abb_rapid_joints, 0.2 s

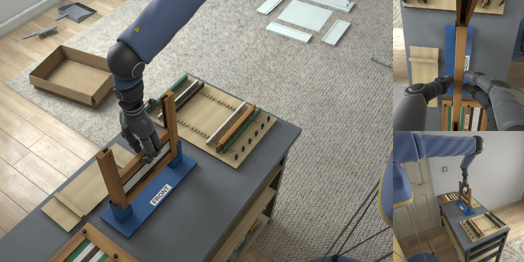R joints 93 3 -121 79 -59 9 -4, 790 156 219, -2 0 -100, -99 13 2, 19, tips 0 -21 176, 15 20 178, -15 20 178. Torso joints 920. Base. Camera 262 712 1189, 33 -55 -76, -87 -49 -2
MoveAbsJ [92.7,2.6,-120.7,79.1,-58.7,9.4,-4.4], vmax, fine, tool0;
g_MoveTo 19.1;
Set_thumb [0.0,-21.2,176.5];
Set_index [15.2,20.4,178.3];
Set_middle [-15.2,20.5,177.9];
Set_torso [919.6];
Set_base [0.0,0.0,0.0];

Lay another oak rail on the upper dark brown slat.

MoveAbsJ [92.8,2.6,-120.7,79.2,-58.7,9.4,-4.3], vmax, fine, tool0;
g_MoveTo 28.1;
Set_thumb [0.0,-27.2,176.5];
Set_index [15.2,25.4,178.2];
Set_middle [-15.2,25.5,177.9];
